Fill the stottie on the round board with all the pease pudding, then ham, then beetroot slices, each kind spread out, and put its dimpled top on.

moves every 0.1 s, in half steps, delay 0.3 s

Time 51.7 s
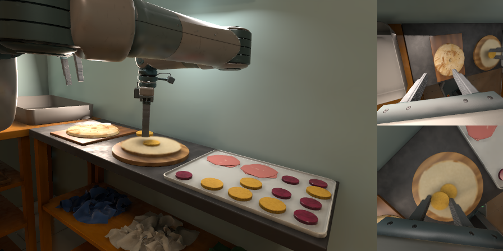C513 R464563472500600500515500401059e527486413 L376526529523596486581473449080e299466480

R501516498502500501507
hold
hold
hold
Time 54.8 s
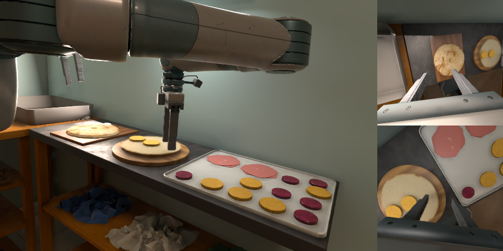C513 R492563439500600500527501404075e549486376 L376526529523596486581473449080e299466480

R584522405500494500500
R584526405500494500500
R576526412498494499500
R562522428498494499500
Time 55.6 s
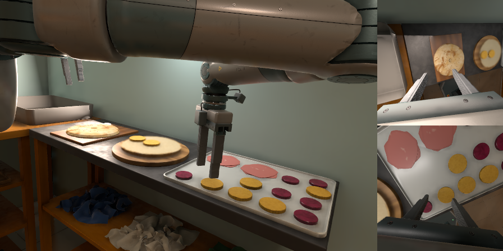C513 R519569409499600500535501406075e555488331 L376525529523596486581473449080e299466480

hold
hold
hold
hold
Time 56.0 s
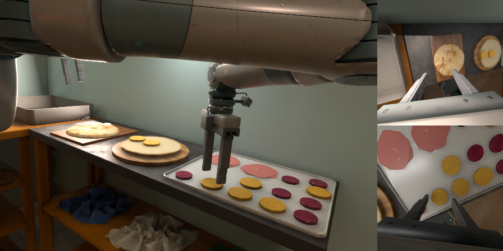C513 R523571405499600500536500407075e555488327 L376526529523596486581473449080e299466480

R497498501
hold
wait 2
R498512499
R497526501
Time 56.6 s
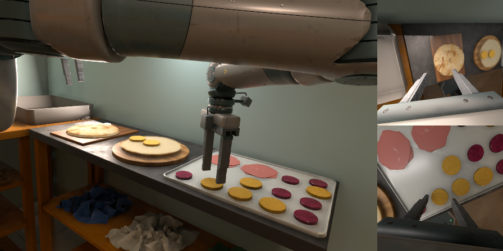C513 R523571405500600500536500407075e555488327 L376526529523596486581473449080e299466480

R497536501
R499532502
R498522499
hold
hold
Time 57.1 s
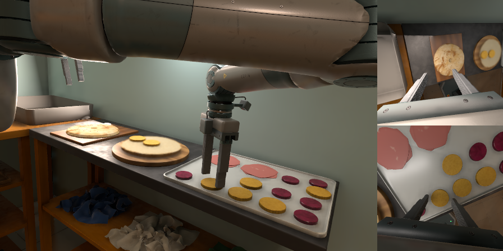C513 R523574405500600500536500407075e555489328 L376525529523596486581473449080e299466480

hold
R499498497500500500484
hold
hold
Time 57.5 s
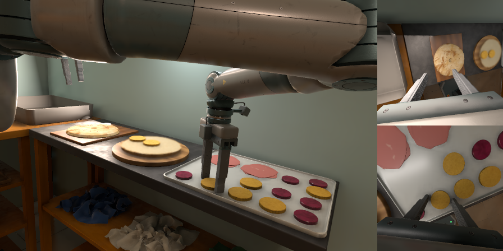C513 R523577405500600500536500407075e555490329 L376525529523596486581473449080e299466480

R498498499500500500497
R498496499
R498484499
R500470500
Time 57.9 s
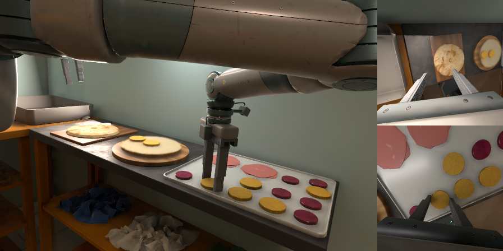C513 R523577405500600500536500407059e555490329 L376525529523596486581473449080e299466480

R500460500
R498460499
R498472499
hold
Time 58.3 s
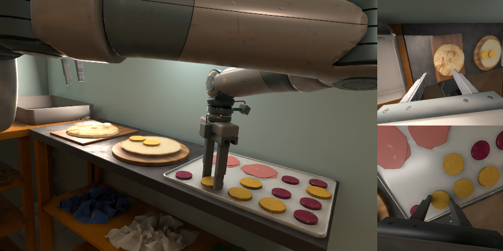C513 R523575405499600500536500407057e555490328 L376526529523596486581473449080e299466480

R499494497
hold
hold
hold
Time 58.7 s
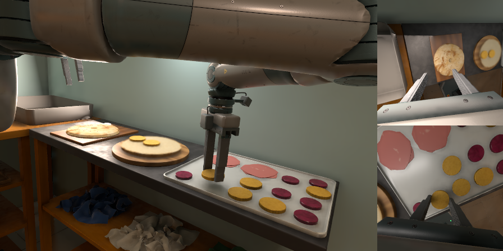C513 R523570405500600500536500407057e555489327 L376525529523596486581473449080e299466480

R477492515501498498500e504494533
R455486534501496498500e506490561
R426476555500494500500
R410472567500492500500
R398470577500492500500
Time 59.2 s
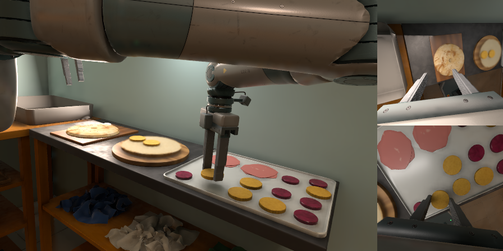C513 R522570406500600500537500407057e555488328 L376525529523596486581473449080e299466480

R393472579500490500500
R393476579500490500500
R391482578502490501500e471492646
R393488579502492501500e461492645
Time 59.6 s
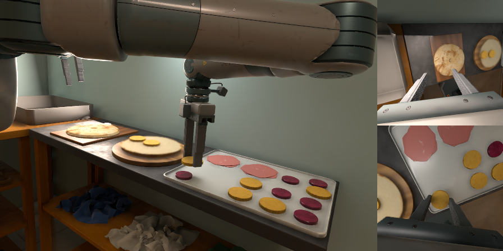C513 R507566418500600500541500409057e555487346 L376526529523596486581473449080e299466480

R392492581502492501500e450494645
R392496581500492500500e444500642
R392496581500490500500e437502634
R392498581502490501500e429504628
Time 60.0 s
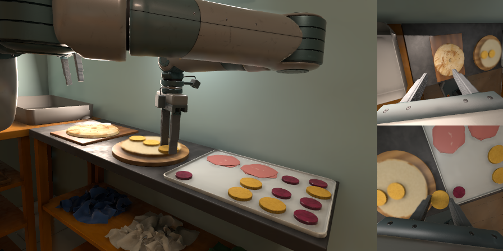C513 R490563430500600500545500411057e551486372 L376526529523596486581473449080e299466480

R394500580502490501500e424504619
R402510573502492501500
R414520563502492501500
R445532540
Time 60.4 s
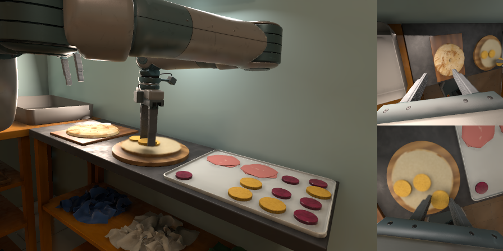C513 R470563447500600500551499414057e540485396 L376526529523596486581473449080e299466480

R473538518
R495530502
R501516498502500501509
hold
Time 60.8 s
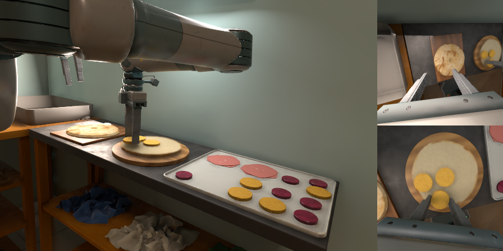C513 R456567457501600500554499416057e528488412 L375526529523596486581473449080e299466480

hold
hold
hold
hold
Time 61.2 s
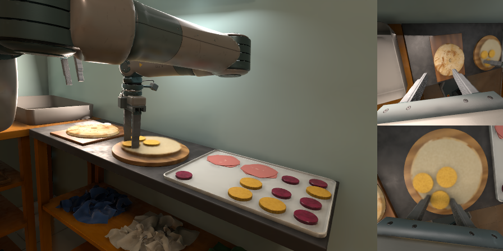C513 R456570457500600500554500416066e527490412 L376525529523596486581473449080e299466480

R502498496
hold
R502498496
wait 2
R504474495
R513454491
